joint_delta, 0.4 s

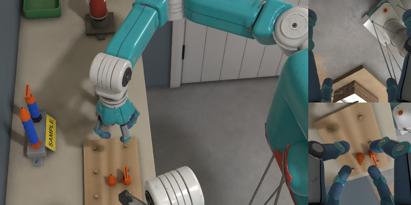R joints 61 62 -52 107 -96 96 130, 445 -285 987, -1 0 -100, -25 97 0, 39, tips 0 -26 123, 27 0 123, 0 26 123, -26 0 123. L joints 97 37 -69 98 -78 95 -9, 415 61 1107, 0 0 -100, 0 -100 0, 126, tips 0 73 123, 73 0 123, 0 -73 123, -73 0 123. Torso joints 487. Base. Camera 517 348 1965, -14 -57 -81, -97 25 0

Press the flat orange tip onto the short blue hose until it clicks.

R509389440473439475386500t500500500i500500500m500500500r501500500 B500500500
